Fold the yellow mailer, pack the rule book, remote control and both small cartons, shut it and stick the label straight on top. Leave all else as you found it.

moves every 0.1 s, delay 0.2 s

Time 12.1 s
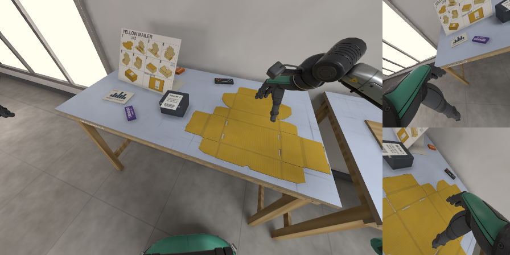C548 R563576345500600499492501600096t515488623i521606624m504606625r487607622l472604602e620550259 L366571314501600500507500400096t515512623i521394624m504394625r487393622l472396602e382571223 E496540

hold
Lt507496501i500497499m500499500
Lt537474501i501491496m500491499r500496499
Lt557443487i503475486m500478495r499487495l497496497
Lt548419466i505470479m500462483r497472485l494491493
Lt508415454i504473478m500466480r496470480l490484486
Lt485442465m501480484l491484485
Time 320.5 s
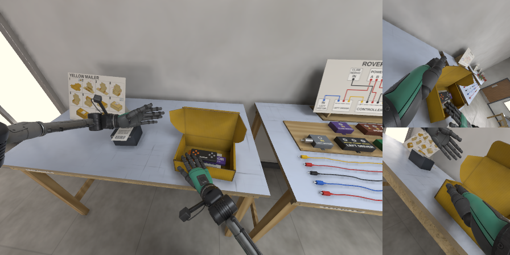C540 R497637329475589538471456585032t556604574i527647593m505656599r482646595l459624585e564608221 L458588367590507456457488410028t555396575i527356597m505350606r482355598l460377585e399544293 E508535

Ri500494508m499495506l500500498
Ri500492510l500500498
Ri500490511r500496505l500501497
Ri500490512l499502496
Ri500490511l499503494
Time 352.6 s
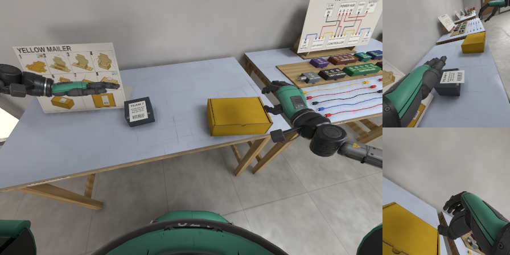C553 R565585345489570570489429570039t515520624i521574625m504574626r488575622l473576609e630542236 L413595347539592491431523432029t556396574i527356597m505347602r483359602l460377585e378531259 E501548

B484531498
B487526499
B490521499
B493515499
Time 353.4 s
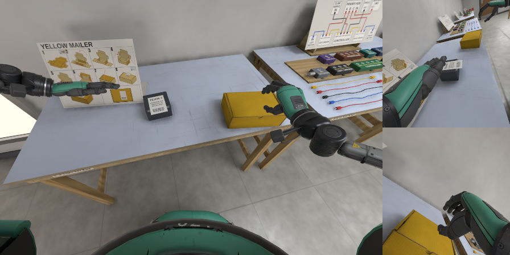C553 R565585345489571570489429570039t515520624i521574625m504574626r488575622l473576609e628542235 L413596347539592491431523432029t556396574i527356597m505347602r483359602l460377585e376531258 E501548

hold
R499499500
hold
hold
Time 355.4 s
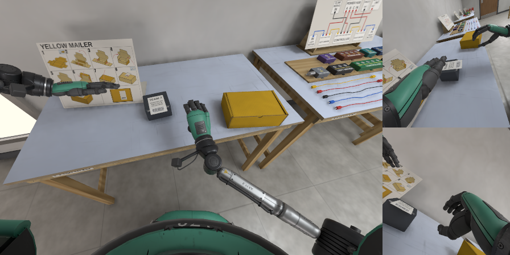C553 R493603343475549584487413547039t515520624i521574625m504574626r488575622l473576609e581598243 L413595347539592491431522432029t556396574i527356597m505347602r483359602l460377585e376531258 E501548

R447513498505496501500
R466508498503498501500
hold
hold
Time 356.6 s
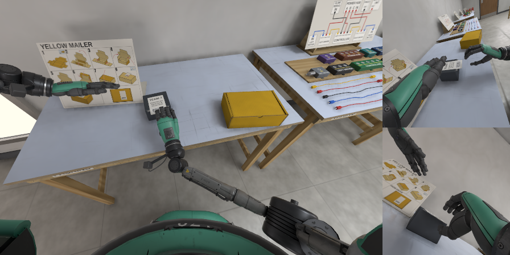C553 R466615350471541586487409539039t515520624i521574625m504574626r488575622l473576609e557600255 L413595347539592491431522432029t556396574i527356597m505347602r483359602l460377585e376531258 E501548

R493500521
R495500517
R497500509
hold
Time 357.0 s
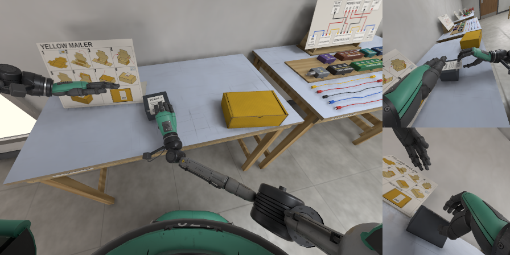C553 R463616359471541586487409539039t515520624i521574625m504574626r488575622l473576609e550596262 L413595347539592491431523432029t556396574i527356597m505347602r483359602l460377585e376531258 E501548

hold
hold
Rt500503500i500498500m500497500r500497500l500497500
Rt500505500i500496500m500494500r500495500l500495500
Rr500495500l500495500
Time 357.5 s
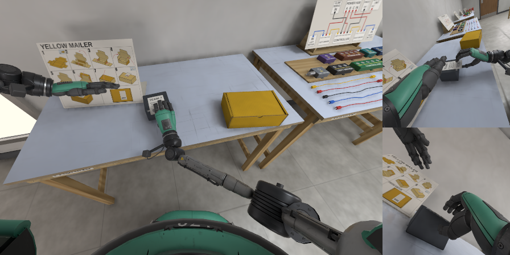C553 R463616360471542586487409539039t515520624i521574625m504574626r488575622l473576609e548596264 L413595347539592491431523432029t556396574i527356597m505347602r483359602l460377585e376531258 E501548

Rt500504500i500496500m500494499r500495500l500495500
Rt500504500i500496500m500494499r500495500l500495500
Rt500504500i500496500m500495500r500495500l500495500
Rt500504500i500496500m500496500r500495500l500495500
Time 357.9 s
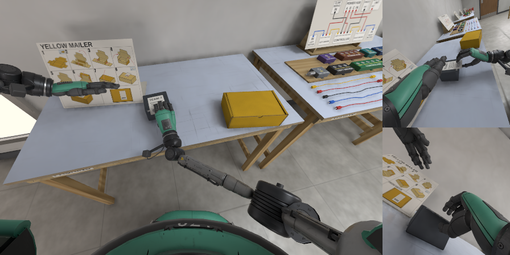C553 R463616360471542586487409539027t515525624i521569625m504566625r488568622l473570609e548596264 L413595347539592491431523432029t556396574i527356597m505347602r483359602l460377585e376531258 E501548

Rt500504500i500496500m500496500r500495500l500495500
Rt500504500i500496500m500495500r500495500l500495500
Rt500504500i500496500m500496500r500495500l500495500
Rt500504500i500496500m500495500r500495500l500495500
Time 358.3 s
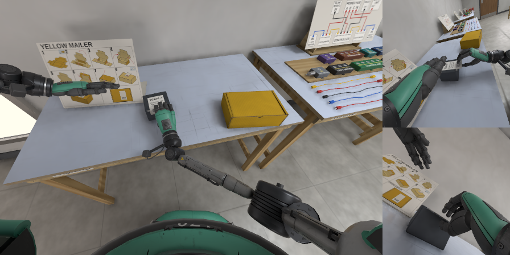C553 R463616360471542586487409539017t515530624i521564625m504560625r488562622l473563609e549596264 L413595347539592491431523432029t556396574i527356597m505347602r483359602l460377585e376531258 E501548

Rt500504500i500496500m500495500r500495500l500495500
Rt500504500i500496500m500495500r500495500l500495500
Rt500505500i500496500m500495500r500495500l500495500
Rt500505500i500496500m500497500l500497500
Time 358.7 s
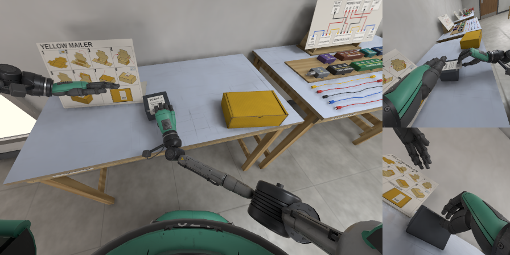C553 R463616360471542586487409539006t515535624i521559625m504554625r488555622l472557609e549596264 L413595347539592491431523432029t556396574i527356597m505347602r483359602l460377585e376531258 E501548

Rt499500500i500495500m500500499
Rt500500499i500495500m500501499
Rt500505498i500499499m500497499r500496500l500497500
Rt501513496i499497498m500495499
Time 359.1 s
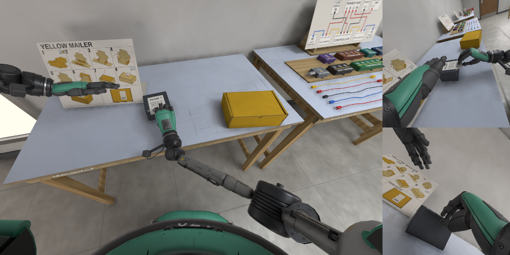C553 R463616360471541586487409539002t515537625i521553626m504553625r488551622l472553609e549596264 L413595347539592491431523432029t556396574i527356597m505347602r483359602l460377585e376531258 E501548

Rt502518494i499494497m500494498r500497499
Rt502519493r501496498
Rt502517494m501494497r501495498
Rr501495498
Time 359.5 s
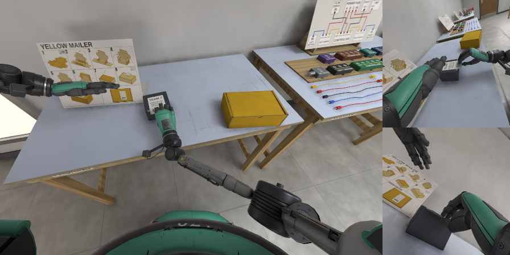C553 R463616360471541586486409539000t515539624i521552625m504552626r487551623l472550609e549596264 L413595347539592491431523432029t556396574i527356597m505347602r483359602l460377585e376531258 E501548

Ri500494497m501493496
hold
Rm500493497r501494497
R501499498
R502498495
R503497492
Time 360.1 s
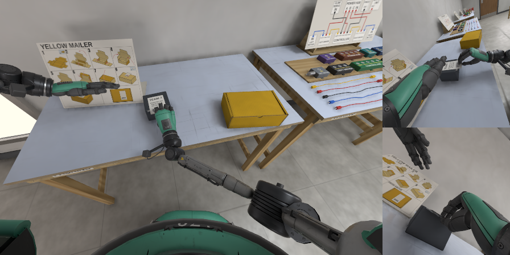C553 R463616360471541586486409539000t515540624i521552624m504552626r487550622l472550609e549596264 L413595347539592491431523432029t556396574i527356597m505347602r483359602l460377585e376531258 E501548

R504495489
R504490487
R504487490
R503484492t501514495r500500501
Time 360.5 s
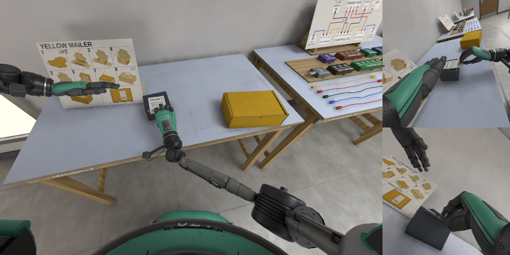C553 R464614357471542586486409539000t516541624i521552624m504551626r487547621l472550609e551597262 L413595347539592491431523432029t556396574i527356597m505347602r483359602l460377585e376531258 E501548

R504483491
R504478488
R505475486
R504472487
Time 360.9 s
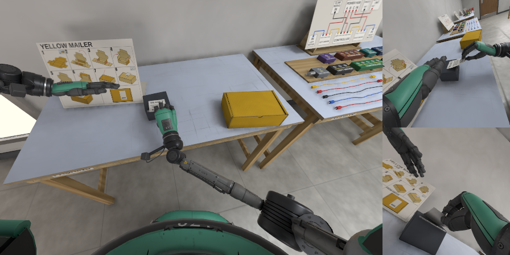C553 R465607353471542586486409540000t516542624i521553624m504551626r488546621l472550609e554598258 L413595347539592491431523432029t556396574i527356597m505347602r483359602l460377585e376531258 E501548

R504469489t500513495m501493496
R503465492
R502463494
R501475497
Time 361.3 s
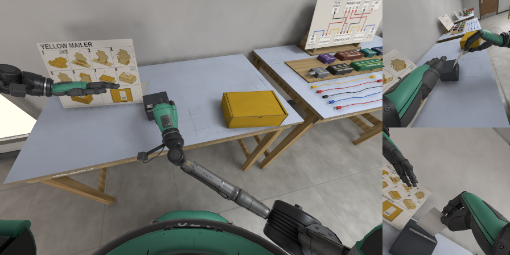C553 R467595348471542586486409539000t516542624i521553624m504551625r488546621l472550609e557600253 L413595347539592491431523432029t556396574i527356597m505347602r483359602l460377585e376531258 E501548

R501490499
hold
R500500500
B501499499
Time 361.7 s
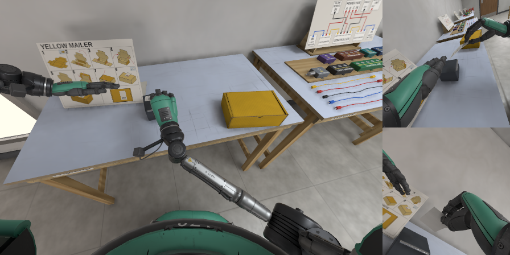C553 R467587347471542586486409539000t516542624i521553624m504551625r488546621l472550609e557601251 L413595347539592491431523432029t556396574i527356597m505347602r483359602l460377585e376531258 E501548

B505494491
B514484477
B523473461
B530465451
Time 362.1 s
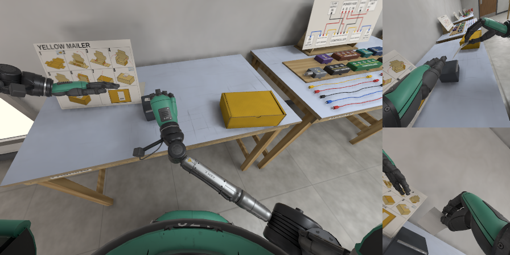C553 R468587347471541586486409539000t516542624i521553624m504551625r488546621l472550609e557601252 L413595347539591491431523432029t556396574i527356597m505347602r483359602l460377585e376531257 E501548

B532462446
B531464448
B525470457
B517480471
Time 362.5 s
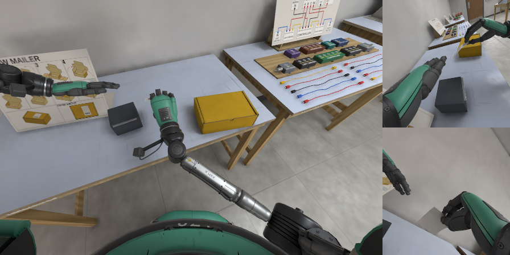C553 R467587347471542586487409540000t516542624i521553624m504551625r488546621l472550609e554601250 L412596346539592490430522432029t556396574i527356597m505347602r483359602l460377585e373531252 E501548

Rt499512495i499494498m501492495
hold
hold
hold
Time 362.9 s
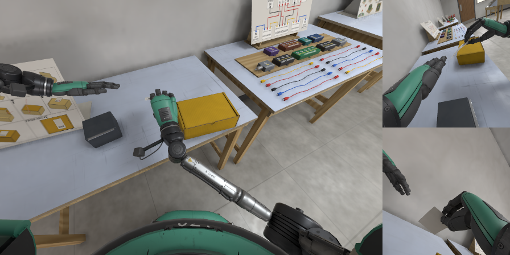C553 R467587347470542586487409539000t516542624i521554625m505550625r488546621l472550609e556601251 L412595346538592490430522432029t556396574i527356597m505347602r483359602l460377585e375531257 E501548

hold
hold
hold
hold
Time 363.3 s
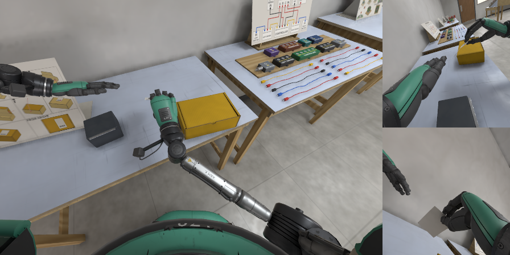C553 R467587347471541586487409539000t516542624i521554625m505550624r488546621l472550609e557601251 L412595347539592491431522432029t556396574i527356597m505347602r483359602l460377585e375531258 E501548

R499499499
hold
hold
R514500503 L510502500502501501500
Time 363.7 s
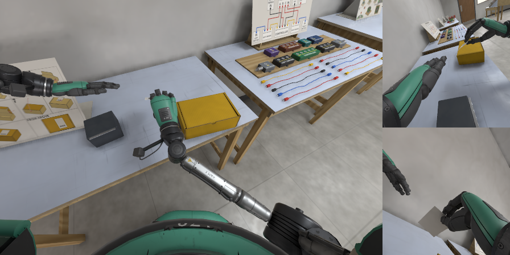C553 R467587347471541586486409539000t516542624i521554625m505550624r488546621l472550609e557601252 L413595347539592491431523432029t556396574i527356597m505347602r483359602l460377585e376531258 E501548

R534499506501500499500 L524506499504503503500
R550499508501501498500 L535509498506505504500
R555499509501501498500 L539510498507505504500
R554499510501501498500 L538510499507505504500
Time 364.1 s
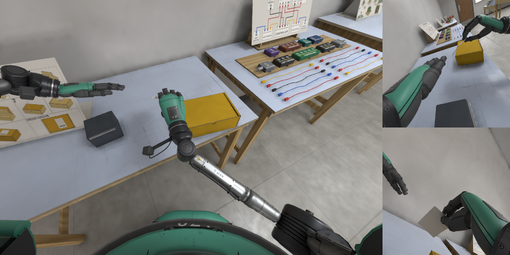C553 R477587349471541586486409539000t516542624i521554625m505550624r488546621l472550609e563601251 L419597347536593493428523434029t556396574i527356597m505347602r483359602l460377585e376531258 E501548

R553499510501501497500e542489495 L537510499507505504500
R553499509e541486494 L537510499507505503500
R554499509501501498500e539485492 L537511498507505503500
R553499509501501498500e535484491 L537511498507505504500
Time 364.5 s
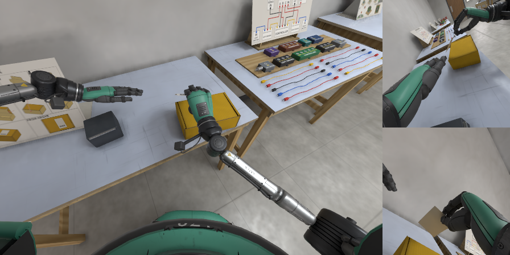C553 R499586353474541587483409538000t516542624i521554625m505550624r488546621l472550609e579598248 L434602346530595500422525442029t556396574i527356597m505347602r483359602l460377585e377532260 E501548

R553500510501501498500e532483491 L537511498507505504500
R538507511 L537510499507505504500
R516519513500500499500 L537510499507505503500
R500520510 L528507499505504502500
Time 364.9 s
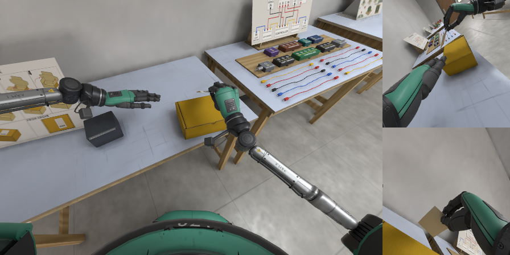C553 R521586357476541588481409537000t516542624i521554625m505550624r488546621l472550609e594591244 L449607346525597507417525451029t556396574i527356597m505347602r483359602l460377585e379532265 E501548

R497510505 L513503499
hold
hold
hold
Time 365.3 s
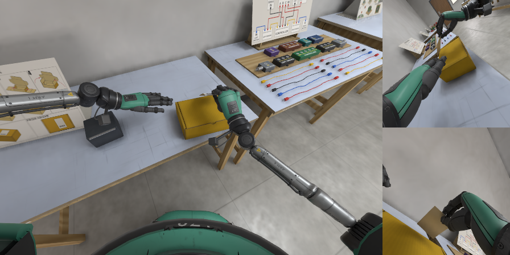C553 R522593360476541588480409537000t516542624i521554625m505550624r488546621l472550609e595591245 L459609346523597511414525456029t556396574i527356597m505347602r483359602l460377585e382532270 E501548

hold
hold
L499501501
hold
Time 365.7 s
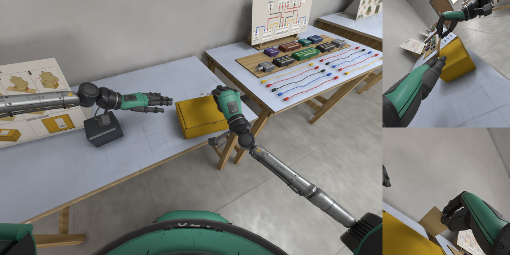C553 R522593360476541588480409537000t516542624i521554625m505550624r488546621l472550609e594591245 L459609346523597511414526456029t556396574i527356597m505347602r483359602l460377585e382532271 E501548

hold
hold
R500501501501497498500
R501503501502495496500
R502504502502493496500
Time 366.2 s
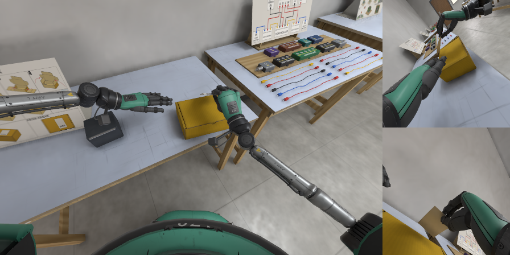C553 R522593360476541588480409537000t516542624i521554625m505550624r488546621l472550609e594591245 L458609346523597511414526456029t556396574i527356597m505347602r483359602l460377585e382532271 E501548

R502504502501493496500 L500499500
R502504502501493495500
R502504501501493496500
hold
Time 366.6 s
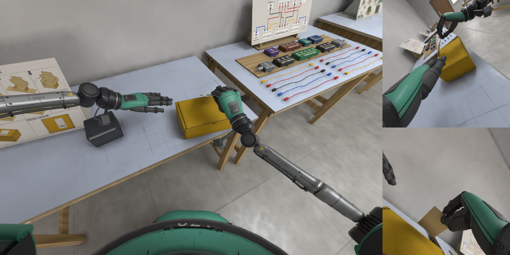C553 R522594361470540587472410533000t516542624i521554625m505550624r488546621l472550609e598587248 L458609346523597511414526456029t556396574i527356597m505347602r483359602l460377585e382532271 E501548

R500501500500498499500
hold
Rt498511496i500492497
R500501500 L502500501
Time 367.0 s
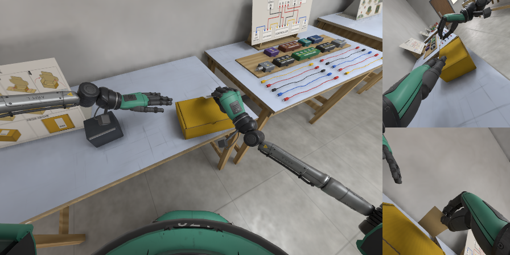C553 R523595361466541585467410530000t516542624i521554625m505550624r488546621l472550609e602584250 L458609346523597511414526456029t556396574i527356597m505347602r483359602l460377585e382532271 E501548

R501506499 L511502505
R501512497i499494498 L522503510
R502515494 L528504513
R503515492 L528504514
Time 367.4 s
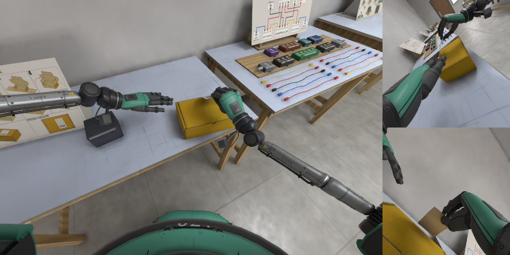C553 R523596361466541585467411530000t515541624i521553625m505550624r488546621l472550609e602583251 L460609347523597511414526456029t556396574i527356597m505347602r483359602l460377585e383532272 E501548

R503517491 L528504513
R503518490 L528504512
R502519491 L528504512
R502518493 L526503512
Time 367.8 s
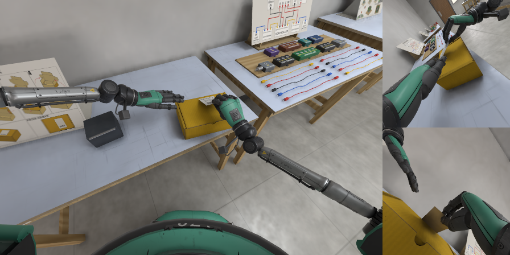C553 R524603358466541585467411530000t515541624i521553625m505550624r488546621l472550609e603583249 L471611352523597511414525456029t556396574i527356597m505347602r483359602l460377585e390533282 E501548

R501511496 L516501508
L506500503501499500500
hold
hold
